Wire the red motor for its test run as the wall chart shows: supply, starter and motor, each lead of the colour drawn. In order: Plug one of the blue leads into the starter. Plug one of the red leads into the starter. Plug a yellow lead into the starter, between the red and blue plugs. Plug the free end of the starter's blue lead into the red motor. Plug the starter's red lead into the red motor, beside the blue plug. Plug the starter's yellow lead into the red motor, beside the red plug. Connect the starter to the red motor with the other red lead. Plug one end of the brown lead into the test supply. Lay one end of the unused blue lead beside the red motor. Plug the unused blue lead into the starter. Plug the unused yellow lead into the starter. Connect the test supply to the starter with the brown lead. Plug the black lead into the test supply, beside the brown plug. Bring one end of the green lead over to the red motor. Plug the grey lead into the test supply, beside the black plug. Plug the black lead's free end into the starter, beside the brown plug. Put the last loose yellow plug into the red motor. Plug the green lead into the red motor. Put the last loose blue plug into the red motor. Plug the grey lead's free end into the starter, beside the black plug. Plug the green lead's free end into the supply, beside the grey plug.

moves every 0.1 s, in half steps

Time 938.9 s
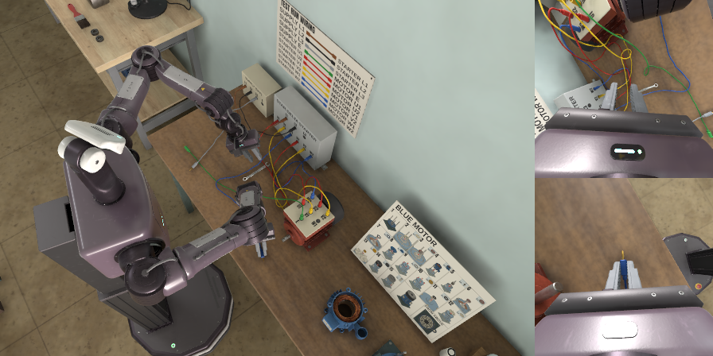C561 R493876376511588453402501479011e485762358 L488814445539592491408539496023e400744492

R497444499506500499500
R494426505510500497500
R486410512513502496500
R480398519518502496500e519412466
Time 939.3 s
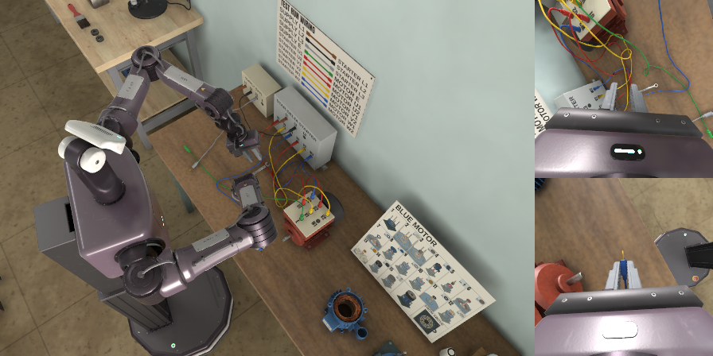C561 R491859378513591462402505480011e491749351 L488814445539592491408539496023e400744492

R476390523522502494500e510398466
R473386527523504493500e499396467
R473388527524504495500e491402464
R473386527524502495500e490412456
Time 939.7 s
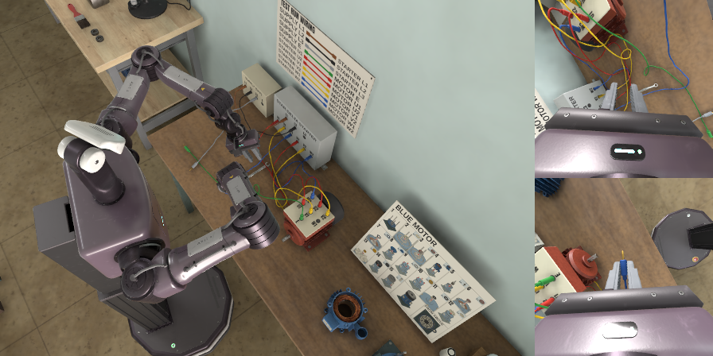C561 R486833385517596479402514484011e491726343 L488814445539592491408539496023e400744492

R475388526526502494500e494434447
R477390527526504494500e498452441
R484394530531504496500
R493398535541506498500
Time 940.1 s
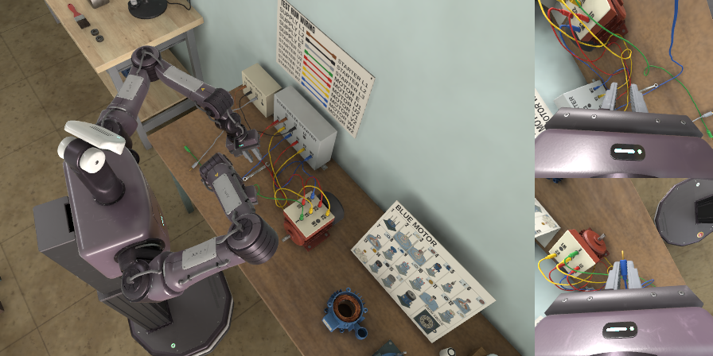C561 R482809392521598501403521491011e490713329 L488814445539592491408539496023e400744492

R503406538552508501500
R511412541560508504500
R517416543565508506500
R521420543567508509500
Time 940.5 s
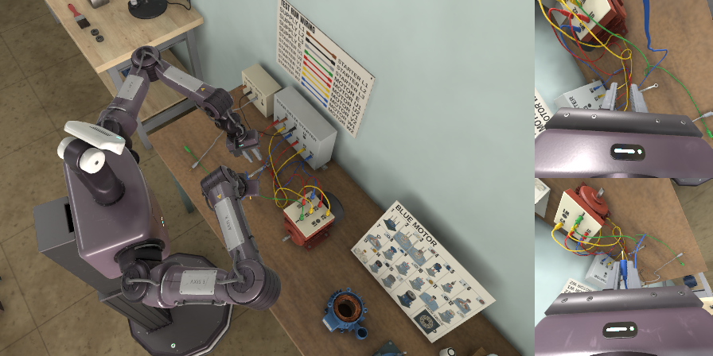C561 R485790402519588544402518507011e491714304 L488814445539592491408539496023e400744492

R529426541565506510500e498558387
R537438535561504510500e493564403
R552462524549504509500e493566421
R570492510537504507500e492562444
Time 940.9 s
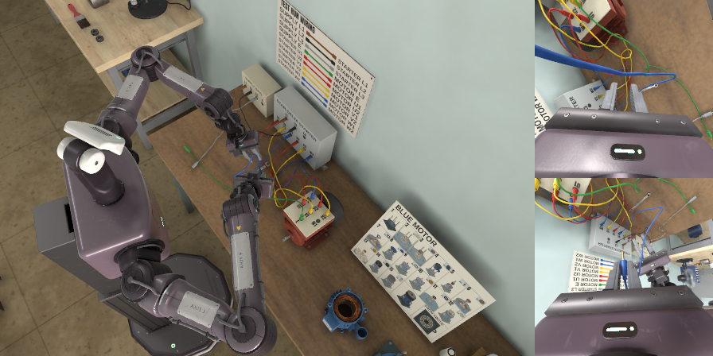C561 R495779408516564575401506516011e490727283 L488814445539592491408539496023e400744492

R588518502524502504500
R599538494517500503500
R602548490512500501500
R603552487509502500500
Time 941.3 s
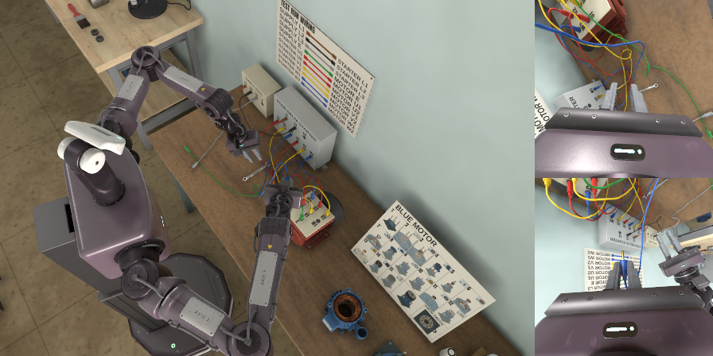C561 R517787407516555582401503517011e489738277 L488814445539592491408539496023e400744492

R601552488509502500500
R596554486509500500500e512528516
R583560484507500501500e513524518
R565566479505502502500
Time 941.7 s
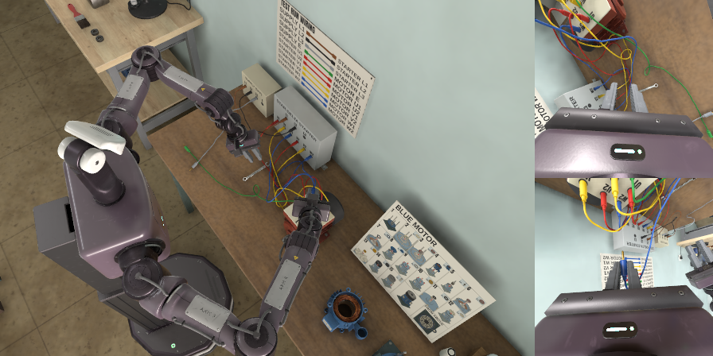C561 R538801404515550585402501517011e491744280 L488814445539592491408539496023e400744492

R543572474504502500500
R525580470
R512578470502500499500
R505568473
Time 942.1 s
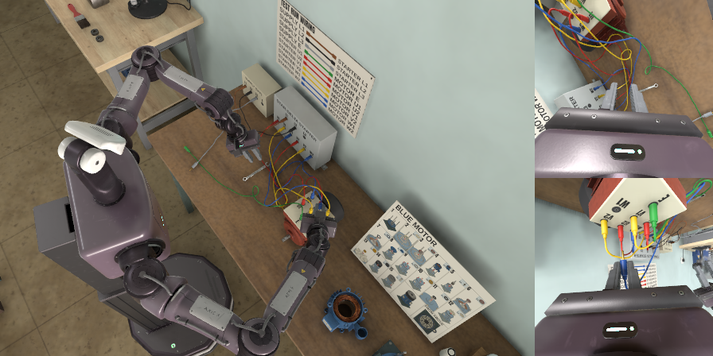C561 R544818398515549586402500518011e491752281 L488814444539592491408539496023e400744492

R502554477
R499536485
R498520492
hold
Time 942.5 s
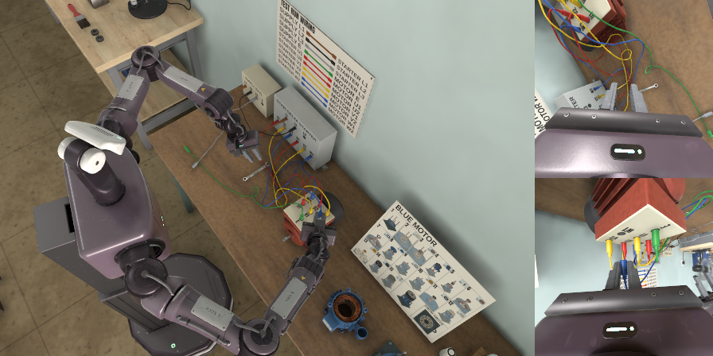C561 R544825395516549586402500518011e491755281 L488814444539592491408539496023e400744492

R497500499
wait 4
R498498501
hold
hold
hold
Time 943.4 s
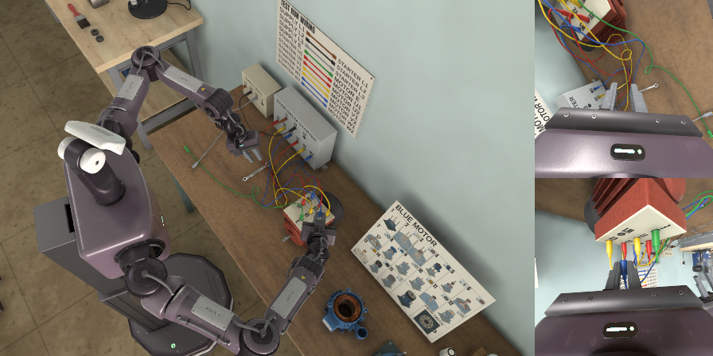C561 R544825395516549586402500518011e491756281 L488814444539592491408539496023e400744492

R497502499506500499500
R497508499511500499500
R498516496509500500500
R499522498506500499500
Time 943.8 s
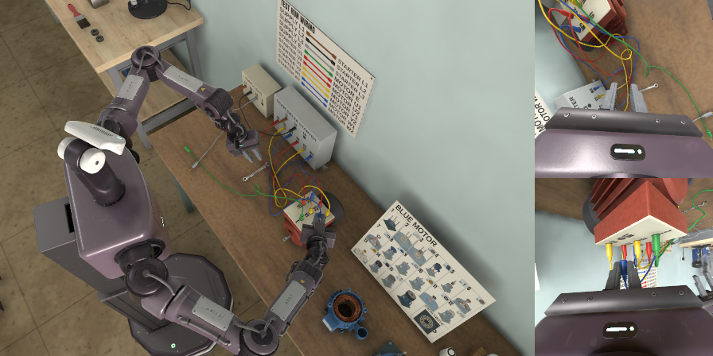C561 R544828395516544589402500518011e491758281 L488814444539592491408539496023e400744492

R497522499
R496518500502500499500
R497516499
R497514499
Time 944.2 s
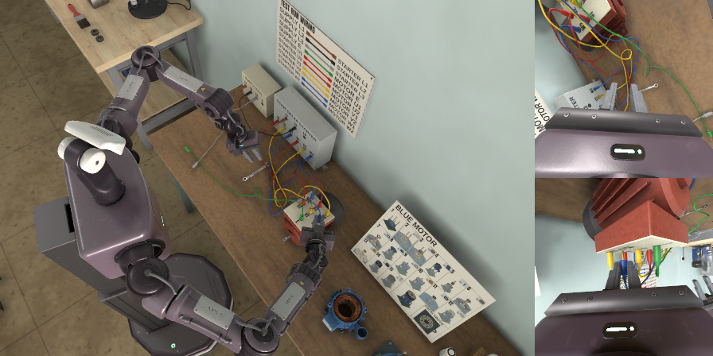C561 R544833395516542589402500518011e491761282 L488814445539592491408539496023e400744492

R497512499
R497508499
hold
hold
hold
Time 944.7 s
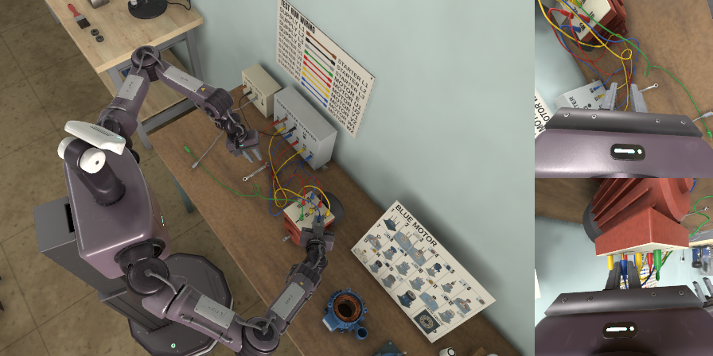C561 R544834396516542589402500518011e491763283 L488814445539592491408539496023e400744492

R496514497
R496528497
R497536499
R497538499e506514522
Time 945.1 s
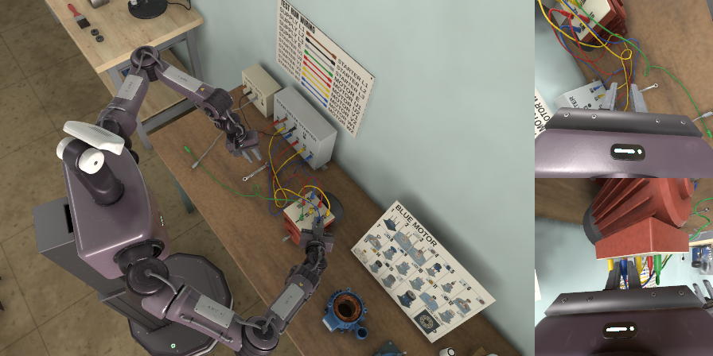C561 R544837395516541590402500518011e491765284 L488814444539592491408539496023e400744492

R497536499e507508519
hold
hold
hold
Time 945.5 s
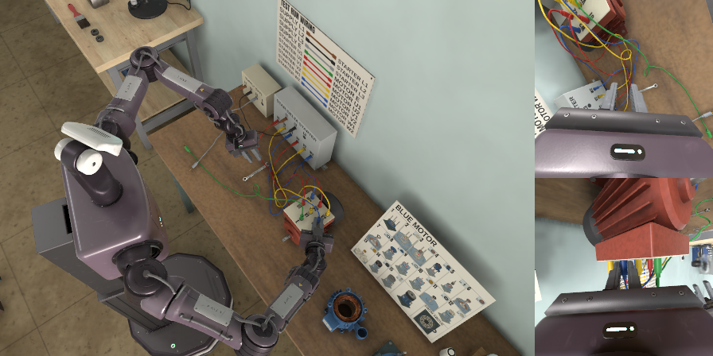C561 R544837396516540590402501517011e492765285 L488814444539592491408539496023e400744492

R496522497
R496514497
R497504499
R497498499
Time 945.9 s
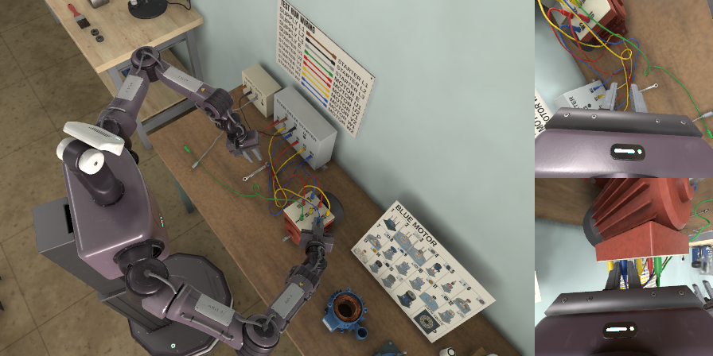C561 R544837396516541590402500517011e492764285 L488814445539592491408539496023e400744492

R497496499
hold
hold
hold
R496496497500500500512
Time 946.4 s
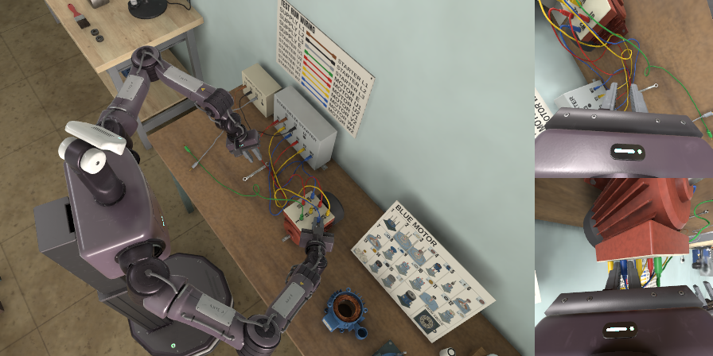C561 R544837396516543589402500518011e492763284 L488814445539592491408539496023e400744492

hold
hold
hold
R497496499
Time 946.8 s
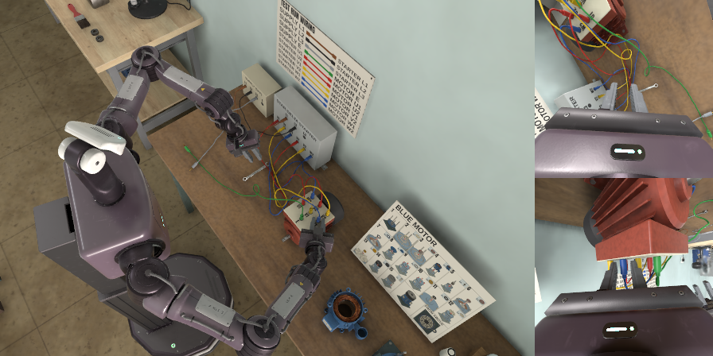C561 R544837395516543589402500518023e492763284 L488814444539592491408539496023e400744492

R497492495
R496486487
R495478476
R493470468497502504500
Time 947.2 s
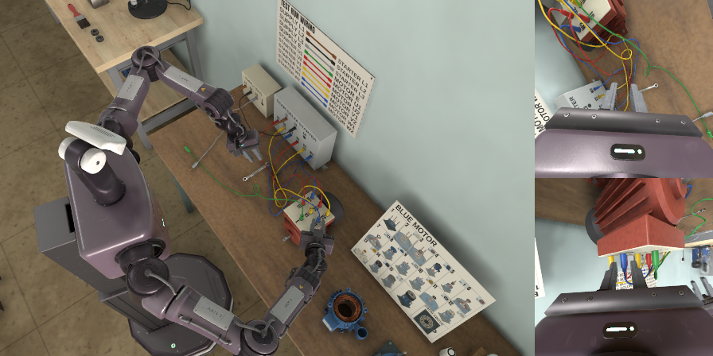C561 R543833392516543589402499518023e490761281 L488814445539592491408539496023e400744492

R491464464493506512500
R490462467491510522500
R493462477484516535500
R495464485478522546500
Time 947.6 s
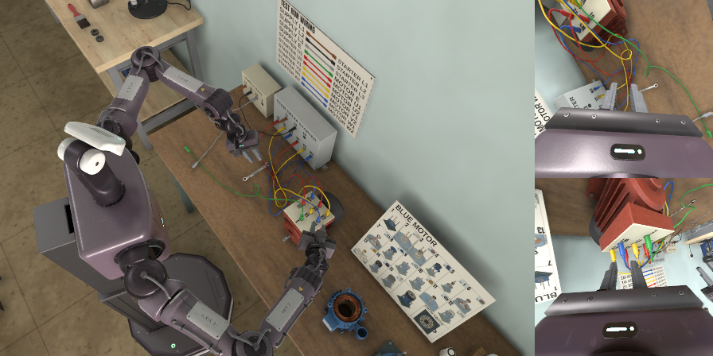C561 R542825385514555583406481529023e488754274 L488814444539592491408539496023e400744492

R492468488474528551500
R488474488470534553500
R472482480468538553500 L497498499
R455492471467540550500e511470519
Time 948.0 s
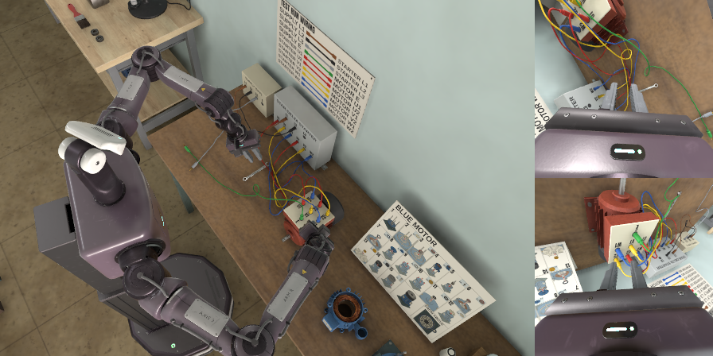C561 R538821381508576565431457559023e489747276 L488814445539592491408539496023e400744492

R432506457467544545500e504472507 L497496499
R416518447466546544500 L497494499
R406526439464548540500
R399530436462550536500 L497496499
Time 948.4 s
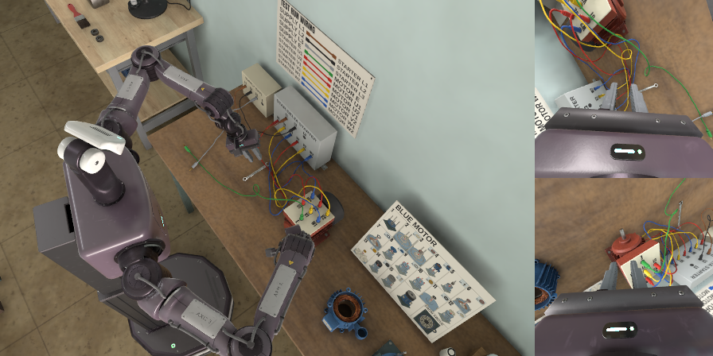C561 R519825369500591541473461588023e488743275 L488813444539592491408539496023e400744492

R399530436462552532500 L497496499
R399530436460554528500 L497494499
R399528436460554524500e509496518
R400526438460552519500e512494525 L498496501
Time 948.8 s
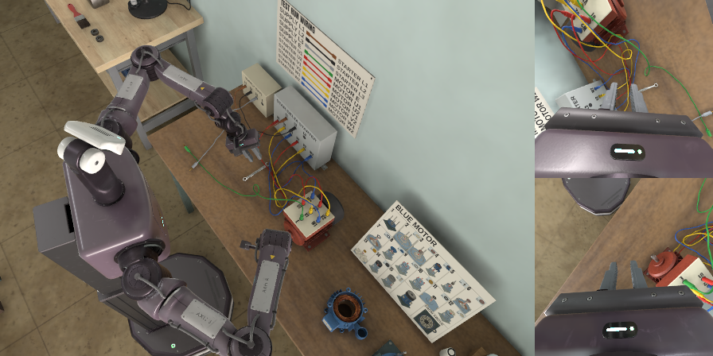C561 R498831355493599514518487598023e488743275 L488813444539592491408539496023e400743492

R410524444463548516500e515486526 L498496501
R423520453468542511500e516480532 L497496499
R443514466475530508500e515478531 L499496498
R463508478485518505500e510486520
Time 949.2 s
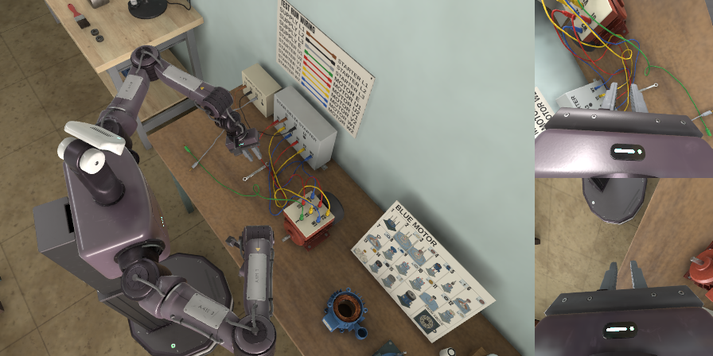C561 R484835346488599497543508590023e491739280 L488812444539592491408539496023e400744492

R481504489
R494500496498502501500
hold
hold
R497500499
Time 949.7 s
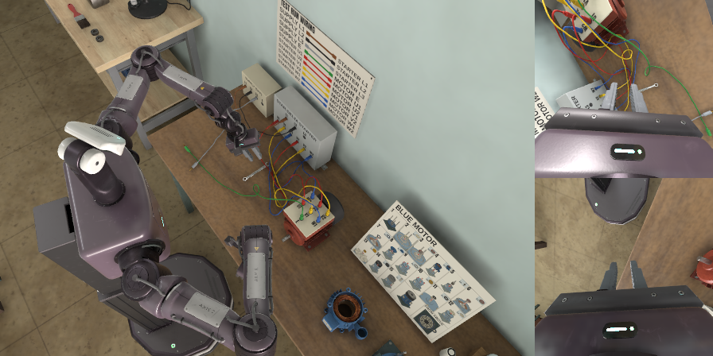C561 R482835345486599494546511588023e491739281 L488812444539592491408539496023e400744492

hold
R497500499 L496498502
R497502499
hold
L497500499
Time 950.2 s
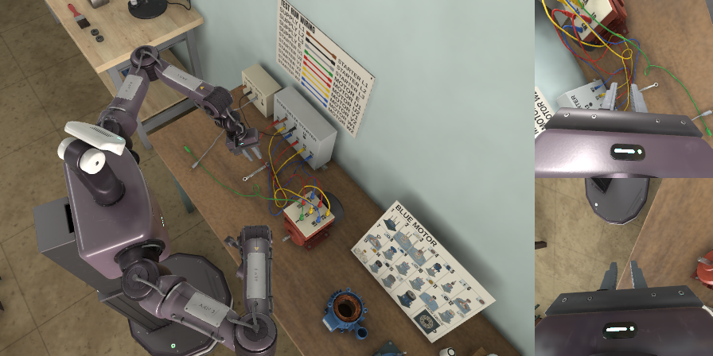C561 R482836345486599494546511588023e491739281 L488812445539592491408539496023e400744492

hold
R497498499
B500503502
B498512510
B496525521
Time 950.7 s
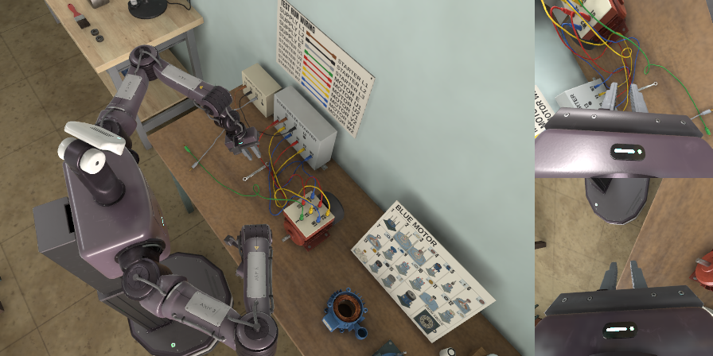C561 R482836347486599495545511589023e491739284 L486812447539592492408539495023e397744494

B495536531
B493545539
B491551544
B491553546
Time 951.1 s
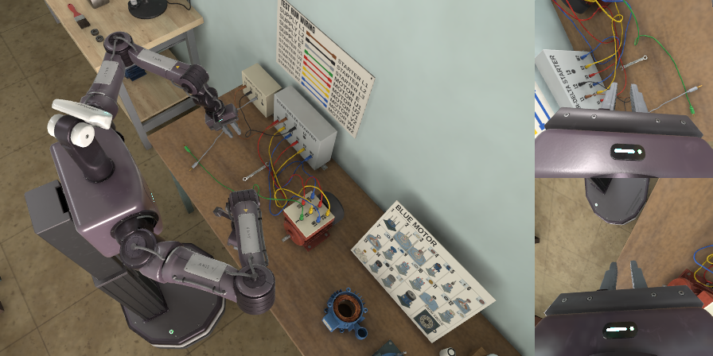C561 R472835376487599493535512593023e489739313 L465813475540592496409539484023e370744510

B492552544
B492547540
B494539534
B496528525
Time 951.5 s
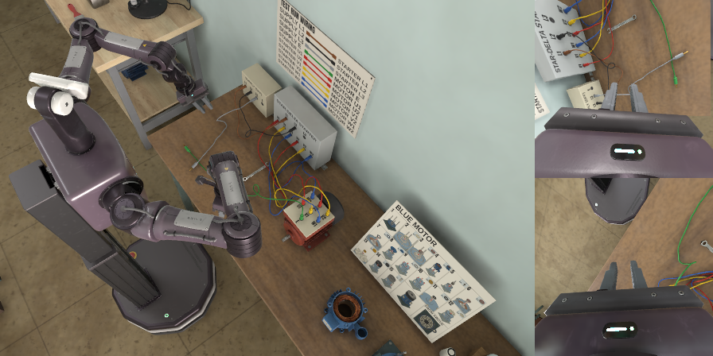C561 R457835404488599491523512597023e482739344 L438812502540591501412539473023e341744525

B497516515
B499507507
B502509508
B504520517
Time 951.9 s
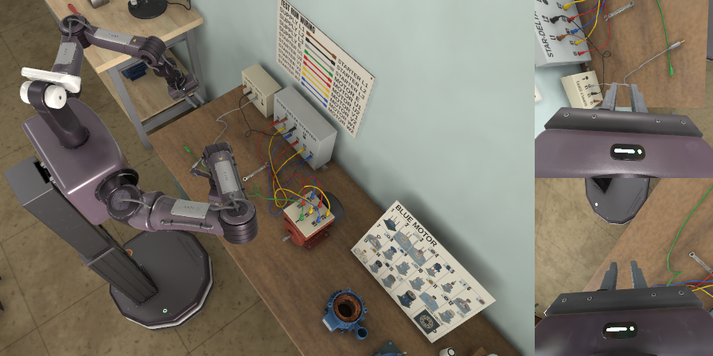C561 R454836410488599491519511597023e480739352 L431812507540592503413539470023e333744529

B505534528
B506544537
B506551543
B506553545
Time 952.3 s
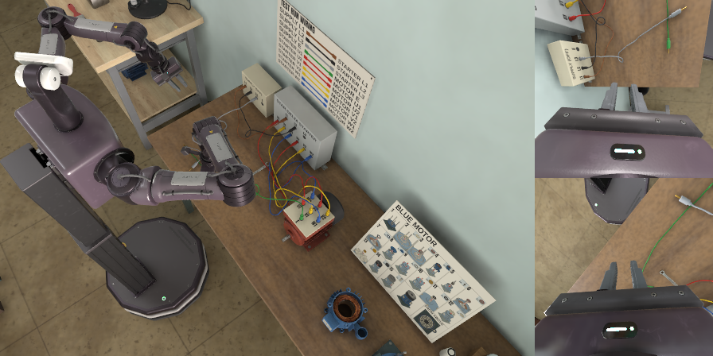C561 R442835438490599489509512599023e475739383 L408813532539592507417539461023e308744540

B506552544
B506547540
B505540534
B504530526
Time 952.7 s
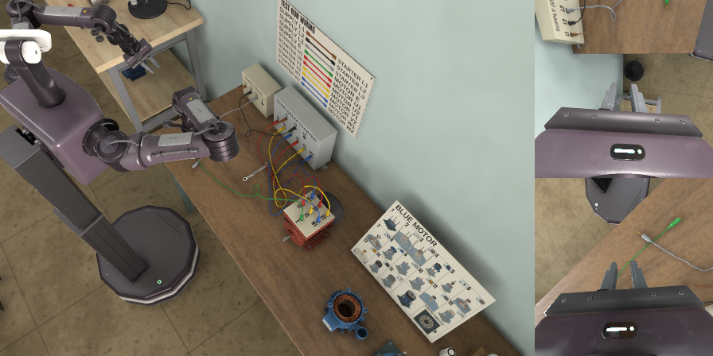C561 R424835465491599488496512599023e464739414 L379812555539592512422539451023e280744551

B502519517
hold
hold
hold
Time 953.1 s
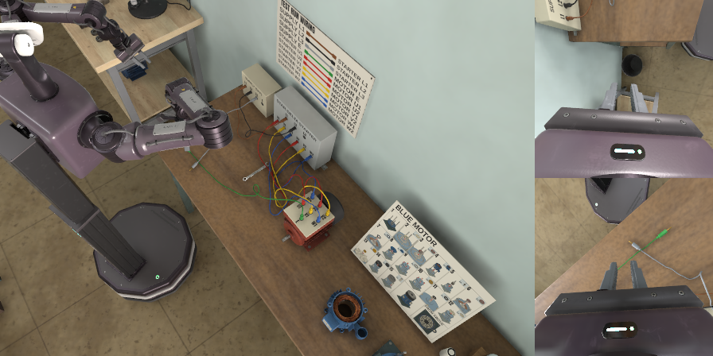C561 R420835471491599488493512599023e461739421 L372812559538592513424539449023e273744553

hold
hold
hold
hold
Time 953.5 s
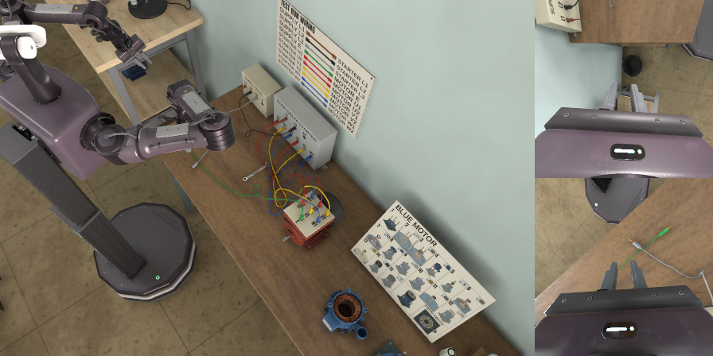C561 R420835471491599488494511599023e462739421 L373812559538592513424539449023e273744553

hold
hold
hold
R498514501497488504500
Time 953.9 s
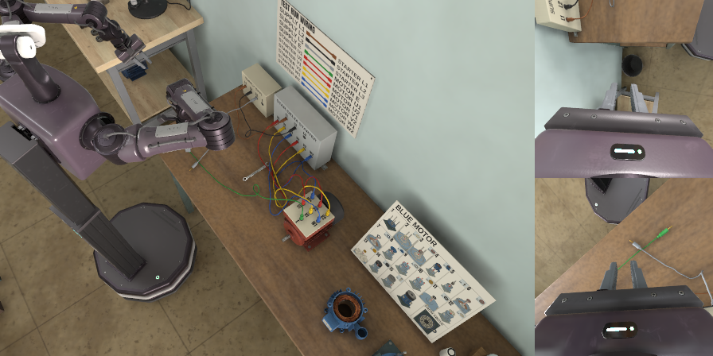C561 R420835471491599488493511599023e461739421 L373812559538592513424539449023e273744553

R495532504495476509500
R494552510493462517500
R493566512491450522500
R493574512492444524500
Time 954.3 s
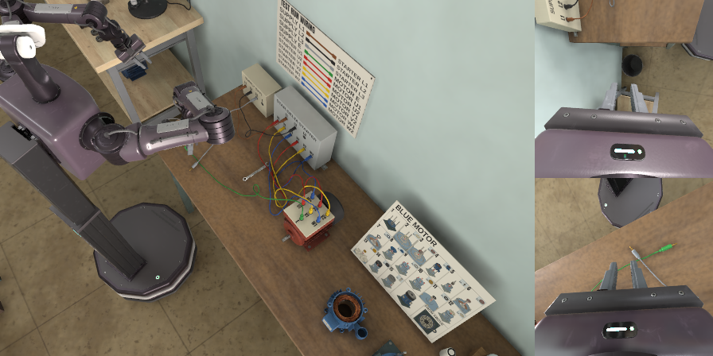C561 R419847473484596479465514592023e461744431 L373812559538592513424539449023e273744553

R493574512494444528500
R493572512494446529500e474534575
R494566510496450529500
R496548506499460525500
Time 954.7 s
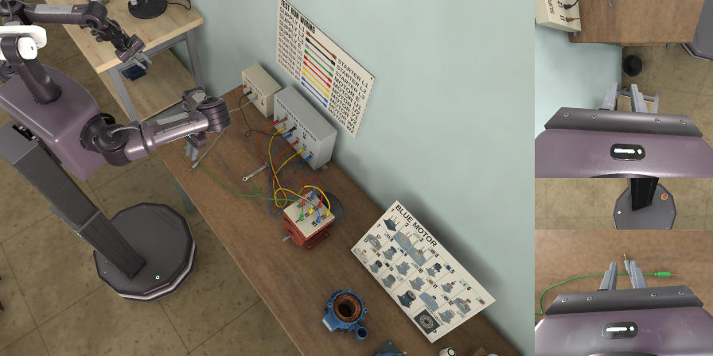C561 R418863476475590465428507569023e455752446 L373812559538592513424539449023e273744553

R497532504500472518500
R498516501502486508500e490520516
R499504498
hold
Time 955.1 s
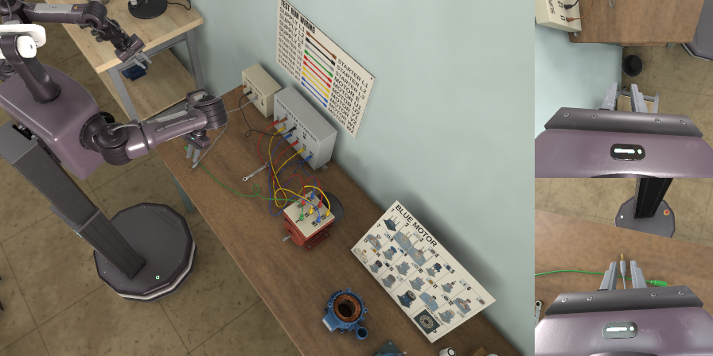C561 R418867477472588462419500559023e453756450 L373812559538592513424539449023e273744553

hold
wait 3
R501498497
hold
hold
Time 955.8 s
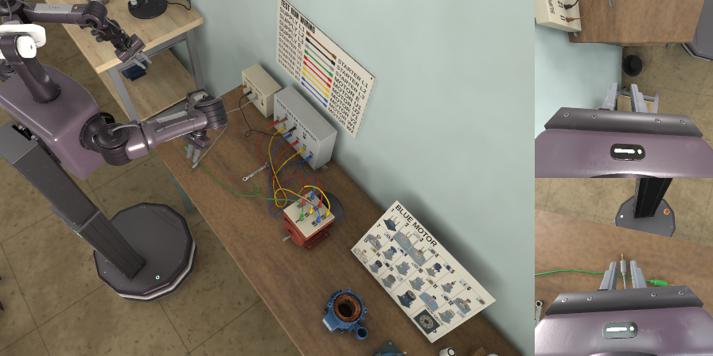C561 R418867477472588462419500559023e453756450 L373812559538592513424539449023e273744553

hold
R500516496
R501536493
R501546493e489538510
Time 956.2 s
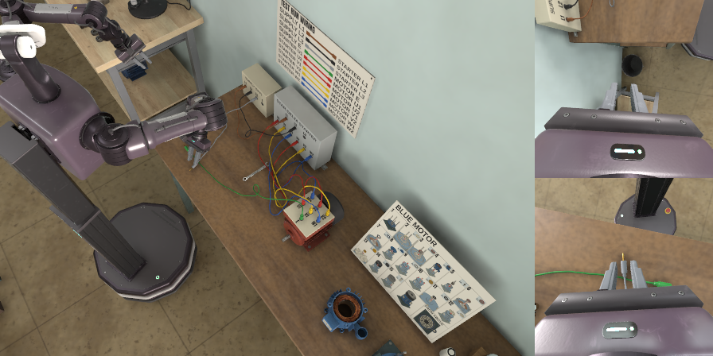C561 R418873476472588462419500559023e453758451 L373812559538592513424539449023e273744553

R502546495e489544505
R500536496e490534503
R499524498
hold
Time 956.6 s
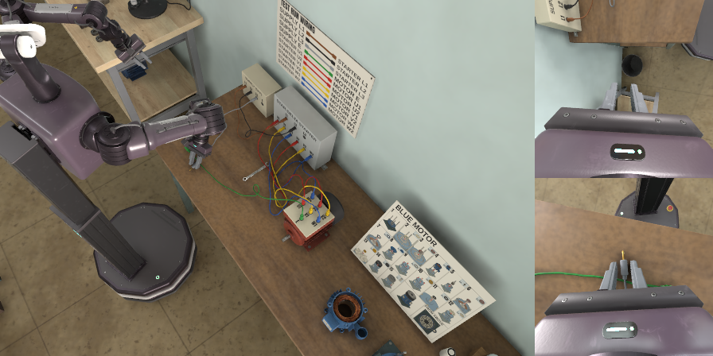C561 R418880476472588462419500559023e451765451 L373812559538592513424539449023e273744553

R499502498
hold
hold
R501498497500500500477
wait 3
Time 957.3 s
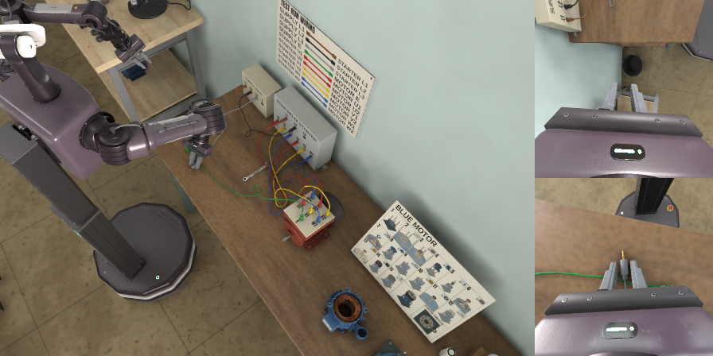C561 R418880476472588462419500559018e451765451 L373812559538592513424539449023e273744553

hold
hold
hold
R499492498
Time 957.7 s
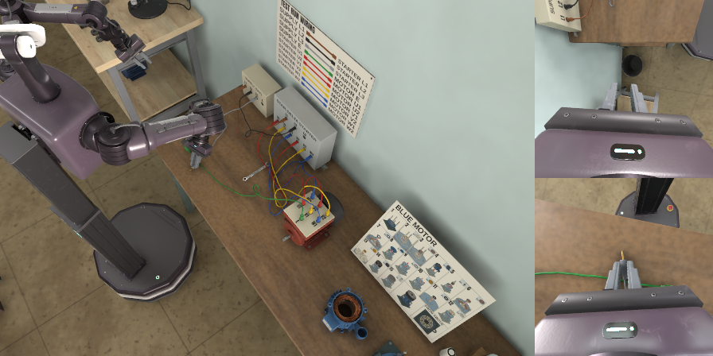C561 R418880476472588462419500559011e451765451 L373812559538592513424539449023e273744553

R499484498
R499472498501502497500
R497462499500506496500
R499454503504516489500
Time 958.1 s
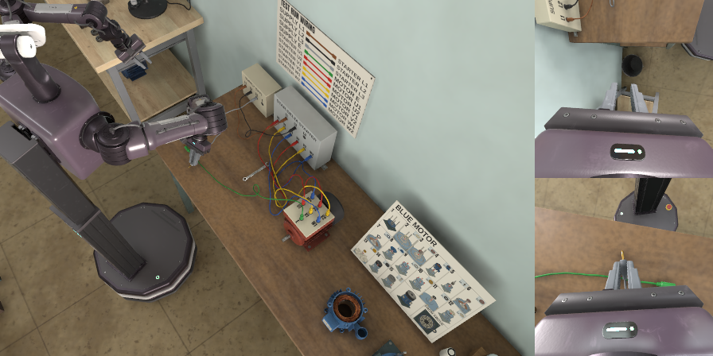C561 R418873476473589464422502562011e453762449 L373812559538592513424539449023e273744553

R502448508506526481500
R502448513507536474500
R503450516510546471500
R516452519512554470500
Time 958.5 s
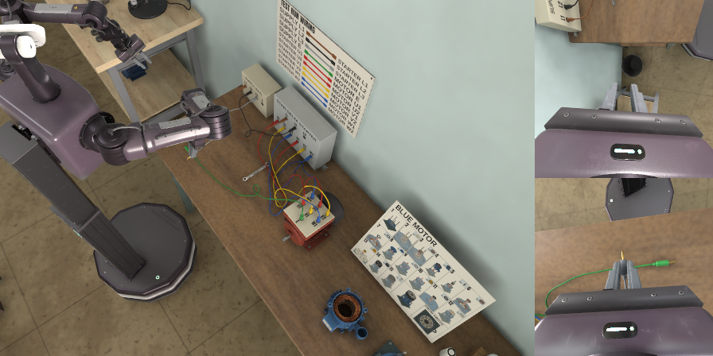C561 R419862480483596477446511583011e457756441 L373812559538592513424539449023e273744553

R529452519512558470500
R553454516509560473500
R574456515507564479500e512472465
R590456516506564481500
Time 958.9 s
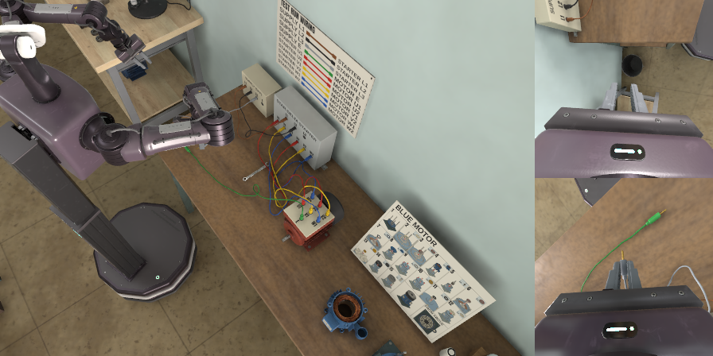C561 R433852484494599489493510599011e460750432 L373812559538592513424539449023e273744553

R598456514506566481500
R603456514507566483500
R605456513508566485500
R605454513511566486500
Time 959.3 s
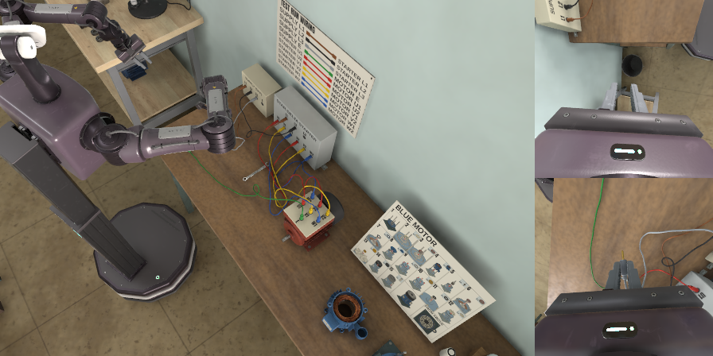C561 R456842488503600496544503590011e462747423 L373812559538592513424539449023e273744553

R604456512511566486500
R605456513512566488500
R603456514514564488500e500488496
R600456513515564490500e499486503
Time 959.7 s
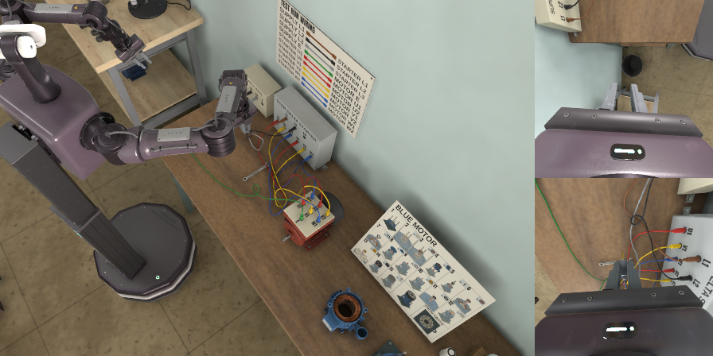C561 R480832491511599502582490557011e462744419 L373812559538592513424539449023e273744553

R599460511518566491500e499490503
R589470503520564490500
R581478496521564492500
R566494485524564495500
